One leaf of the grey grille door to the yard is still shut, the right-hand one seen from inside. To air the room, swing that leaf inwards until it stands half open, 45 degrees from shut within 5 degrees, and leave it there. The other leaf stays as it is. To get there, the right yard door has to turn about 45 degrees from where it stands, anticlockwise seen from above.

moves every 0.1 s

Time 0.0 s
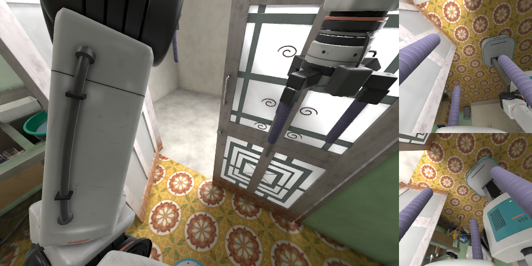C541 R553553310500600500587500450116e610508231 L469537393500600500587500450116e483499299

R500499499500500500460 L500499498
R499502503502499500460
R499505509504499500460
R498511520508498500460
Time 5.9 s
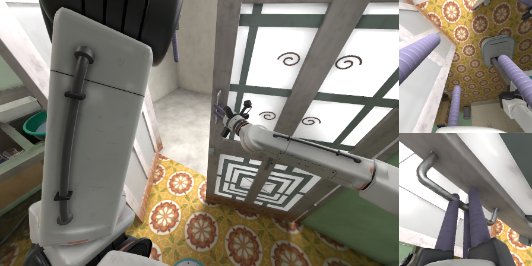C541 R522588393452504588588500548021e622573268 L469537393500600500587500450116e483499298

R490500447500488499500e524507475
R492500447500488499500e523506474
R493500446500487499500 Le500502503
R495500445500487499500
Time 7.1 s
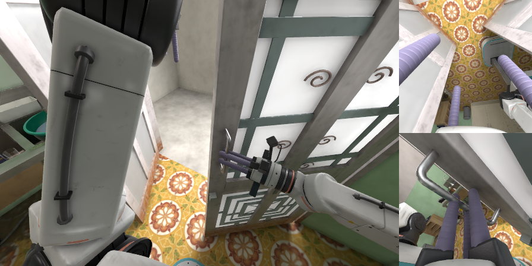C541 R520588322413504550550500587021e648583224 L469537393500600500587500450116e483499299

R508500452501489499500
R507500460501491499500
R506500469500493499500
R503500479500495499500
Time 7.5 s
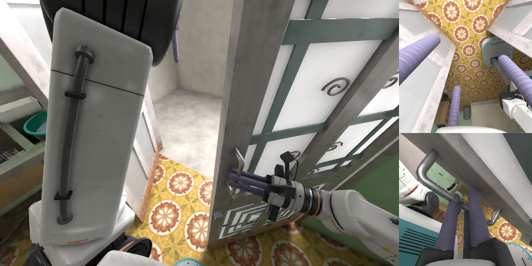C541 R524588304407504537537500593021e649585208 L469536393500600500587500450116e483499300

R501500487501496500500
R499500493
hold
hold
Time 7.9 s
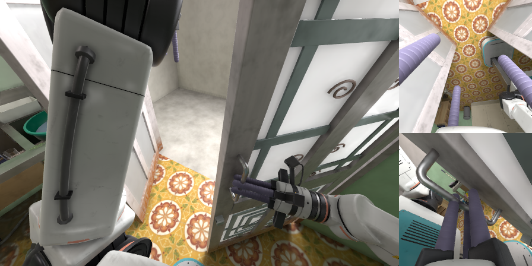C541 R525588300406504534534500594021e649586205 L469537393500600500587500450116e483499299

R498500499500500499527
hold
R499500499
R500499499
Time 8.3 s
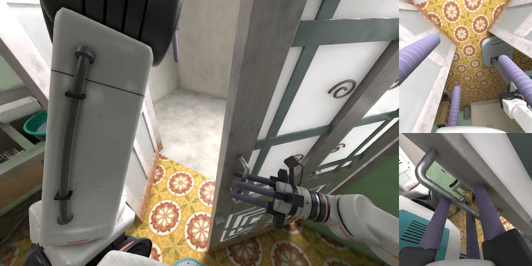C541 R525589300406505534534500594048e650586205 L469537393500600500587500450116e483499299

R501499499
R501499499
R502499498
R505499497
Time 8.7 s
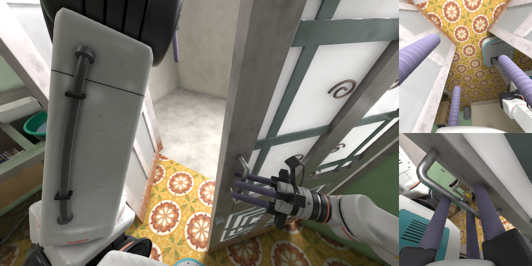C541 R525588300406505534534500594048e650585204 L469537393500600500587500450116e483499299

R511500495
R521500491
R530499487
R533499484
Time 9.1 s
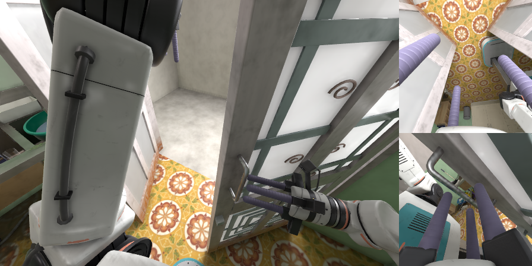C541 R534589296406505534535500594048e649585193 L469537393500600500587500450116e483499299

R534499482
R530499483500499501500
R525500485
R517500489
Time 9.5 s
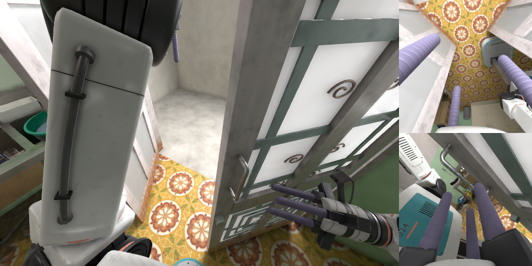C541 R548589289406504534534500594048e646582177 L469537393500600500587500450116e483499300

R510499492
hold
R500500498501500500500
R499500499
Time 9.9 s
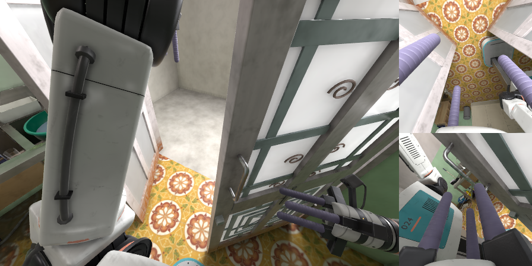C541 R551589287406504534534500594048e645582174 L469537393500600500587500450116e483499300

hold
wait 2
R498499500
R497500501
hold
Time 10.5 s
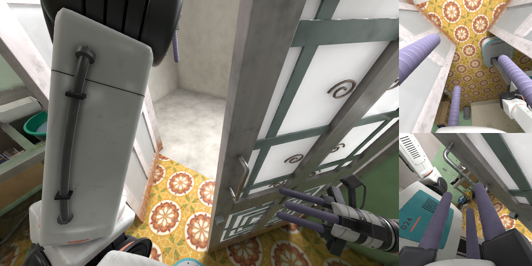C541 R551589288406503534534500594048e645582174 L469537393500600500587500450116e483499300

hold
hold
hold
hold
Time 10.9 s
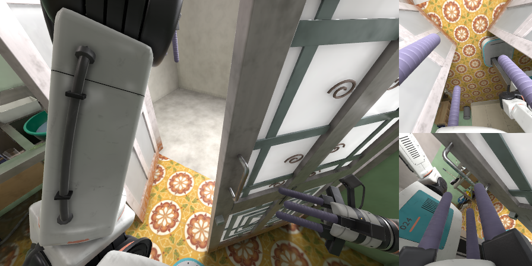C541 R550589288406503534534500594048e645582174 L469537393500600500587500450116e483499299

hold
hold
hold
hold
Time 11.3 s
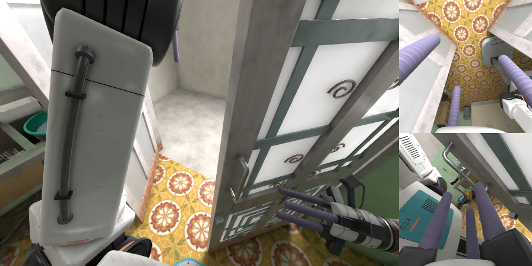C541 R550589288406503534534500594048e645582174 L469537393500600500587500450116e483499299

done
